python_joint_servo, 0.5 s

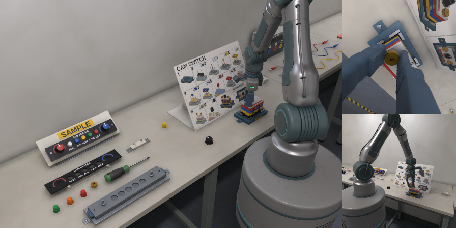R joints 24 27 126 -7 20 112, 442 -191 92, 9 -8 -99, 76 -63 12, 24. Torso joints 169. Base. Camera -475 775 956, 69 -42 -59, -52 -86 0
arm.servo_j([0.412, 0.474, 2.207, -0.119, 0.342, 1.961])
arm.gripper.move(0.024)
torso.move(0.169)
base.move(0.000, 0.000, 0.000)

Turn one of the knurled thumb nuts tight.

arm.servo_j([0.386, 0.489, 2.178, -0.286, 0.429, 2.863])
arm.gripper.move(0.018)
